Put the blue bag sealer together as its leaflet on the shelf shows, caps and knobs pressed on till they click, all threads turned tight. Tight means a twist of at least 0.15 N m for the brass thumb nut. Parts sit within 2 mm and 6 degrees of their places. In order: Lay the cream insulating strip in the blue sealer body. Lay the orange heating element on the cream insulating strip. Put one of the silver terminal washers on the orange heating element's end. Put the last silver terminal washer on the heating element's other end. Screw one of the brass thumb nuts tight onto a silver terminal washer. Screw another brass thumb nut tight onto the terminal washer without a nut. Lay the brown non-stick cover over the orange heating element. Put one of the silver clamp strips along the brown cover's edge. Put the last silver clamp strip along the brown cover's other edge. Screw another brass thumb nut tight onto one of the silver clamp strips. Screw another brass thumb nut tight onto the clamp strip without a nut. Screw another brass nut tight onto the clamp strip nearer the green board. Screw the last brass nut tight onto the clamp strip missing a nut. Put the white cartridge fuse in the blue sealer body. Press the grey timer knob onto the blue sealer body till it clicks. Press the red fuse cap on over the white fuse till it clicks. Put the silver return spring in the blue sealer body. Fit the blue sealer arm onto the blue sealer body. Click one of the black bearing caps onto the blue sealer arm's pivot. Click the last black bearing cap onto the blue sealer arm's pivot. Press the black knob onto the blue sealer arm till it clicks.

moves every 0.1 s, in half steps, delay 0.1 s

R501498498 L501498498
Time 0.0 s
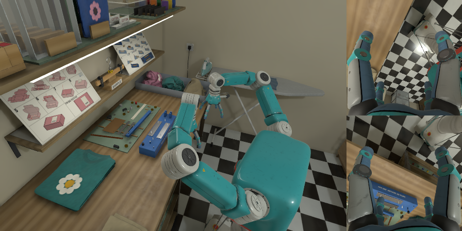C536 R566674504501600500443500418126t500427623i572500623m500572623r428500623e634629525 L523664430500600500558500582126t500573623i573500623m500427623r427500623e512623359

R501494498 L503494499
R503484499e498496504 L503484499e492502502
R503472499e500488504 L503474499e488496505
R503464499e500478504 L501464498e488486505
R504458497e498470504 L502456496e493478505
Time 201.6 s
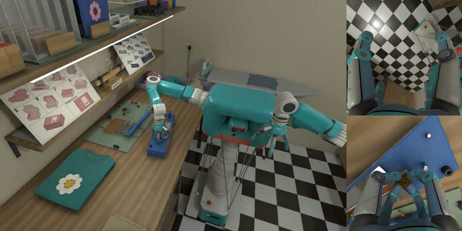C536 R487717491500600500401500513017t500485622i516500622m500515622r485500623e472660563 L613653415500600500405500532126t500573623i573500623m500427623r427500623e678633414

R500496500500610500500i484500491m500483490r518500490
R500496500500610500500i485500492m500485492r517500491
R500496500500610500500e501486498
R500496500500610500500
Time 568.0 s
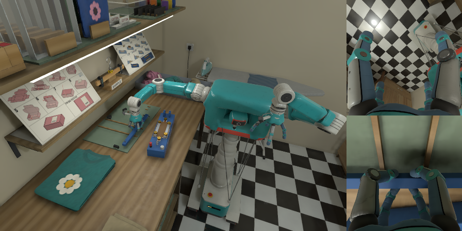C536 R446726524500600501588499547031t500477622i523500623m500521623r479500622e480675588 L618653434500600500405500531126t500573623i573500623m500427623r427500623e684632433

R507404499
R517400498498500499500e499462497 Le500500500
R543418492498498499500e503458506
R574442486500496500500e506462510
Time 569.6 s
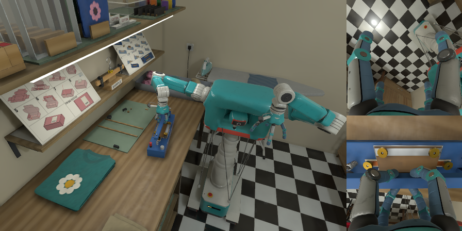C536 R491701515500600501580499560031t500477622i523500623m500521623r479500622e479660585 L618653434500600500405500531126t500573623i573500623m500427623r427500623e684632433

R499498502i463502475m499464474r534502477
R500508504502498501500i463502475m499463474r534502477
R501520507i463502475m499463473r534502476
R502520505502500501500i463502475m499464474r534502477
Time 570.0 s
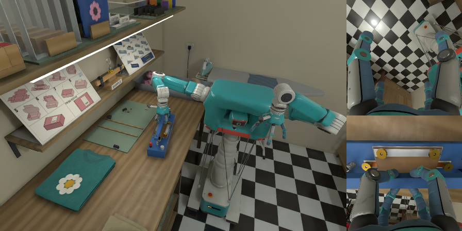C536 R491703515500600502580499560030t500477622i523500623m500521623r479500622e479661585 L618653434500600500405500531126t500573623i573500623m500427623r427500623e684632433

R501514503i463502475m499464474r534502477
R500506500i463502475m499464474r534503477
Ri463503475m499464474r534503477
Ri463503475m499464474r534503477
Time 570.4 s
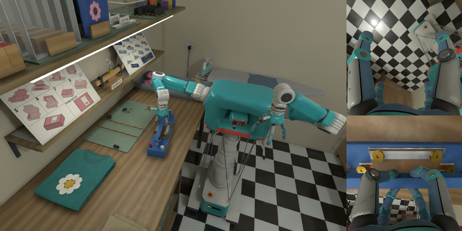C536 R491706515500600502580499560030t500477622i523500623m500521623r479500622e479661586 L618653433500600500405500531126t500573623i573500623m500427623r427500623e684632433

R501496503i463503475m499464474r534503477
Ri463503475m499464474r534503477
Rt500524487i463503475m499464474r534503477
R502500501i463503475m499464473r534503476
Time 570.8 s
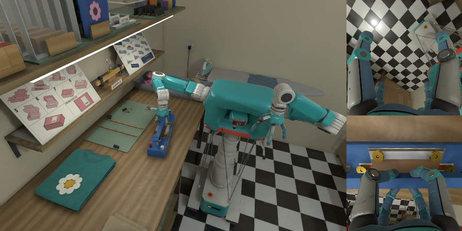C536 R491706516500600502580499560030t500477622i523500623m500521623r479500622e479661586 L618653434500600500405500531126t500573623i573500623m500427623r427500623e684632433

R503504499502498501500i463503475m499464473r534503476
R502506501i463503475m499464473r534503476e500490500
R502506501500500500500i463503475m499464473r534503476
R501506503i463503475m499464473r534503476
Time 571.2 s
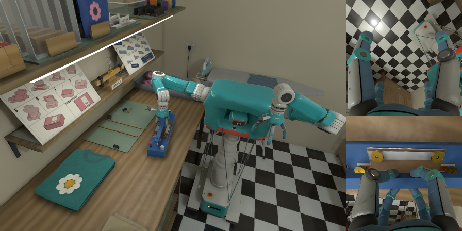C536 R491708516500600503579499561031t500477622i523500623m500521623r479500622e479660586 L618653433500600500405500531126t500573623i573500623m500427623r427500623e684632433

R500506500i463503475m499464473r534503476
R500506500i463503475m499464473r534503476
R502506501i463503475m499464473r534503476
R501506503i463503475m499463473r534503476
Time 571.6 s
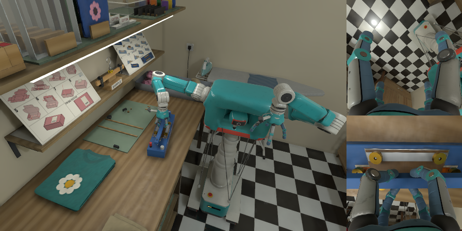C536 R491710515500600503580499561031t500477622i523500623m500521623r479500622e479660586 L618653433500600500405500531126t500573623i573500623m500427623r427500623e684632433

R501504503i463503475m499463473r534503476
R502496501i463503475m499463473r534503476
Ri463503475m499463473r534503476
Rt500523487i463503475m499463473r534503476
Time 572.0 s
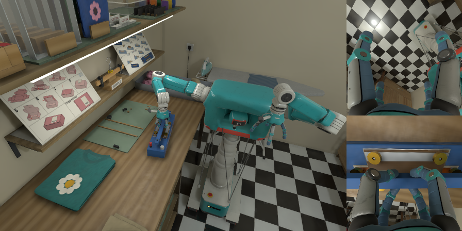C536 R492711516500600503580498560030t500477622i523500623m500521623r479500622e479660586 L618653434500600500405500531126t500573623i573500623m500427623r427500623e684632433

Ri463503475m499463473r534503476
R499496502i463504475m499463473r534504476
Ri463504475m499463473r534504476
R500498500t500521489i466502479m499466477r532502480
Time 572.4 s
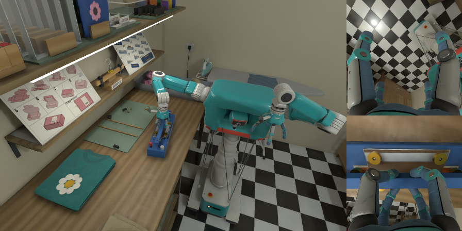C536 R491711516500600503580499561031t500477622i523500623m500521623r479500622e479660586 L618653433500600500405500531126t500573623i573500623m500427623r427500623e684632433

Rt500510496i483502493m499483492r516502493
Rt500499500i500500501m500500501r499500500
Rt500498500i502500500m500502500r498500500
Rt500498500i503500500m500503500r497500500
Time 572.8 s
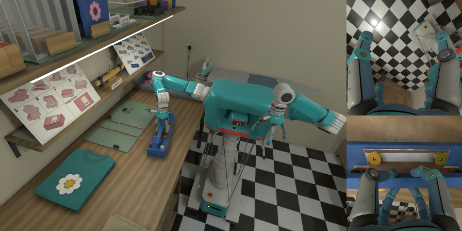C536 R491711515500600503580499561032t500476622i524500623m500522623r479500622e479660586 L618653434500600500405500531126t500573623i573500623m500427623r427500623e684632433

Ri502500499
Rt500499500
R501498503r499500500
hold
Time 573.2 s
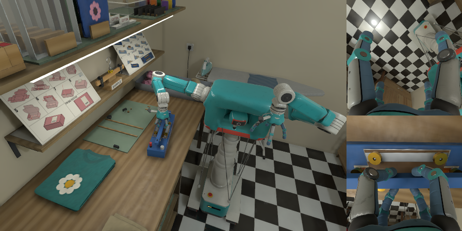C536 R491711515500600503580499560038t500473622i527500623m500525623r475500623e479660586 L618653434500600500405500531126t500573623i573500623m500427623r427500623e684632433

hold
R500490500t500499500m500501500
R500482500t500498500i502500500m500502500r499500500
R502476501
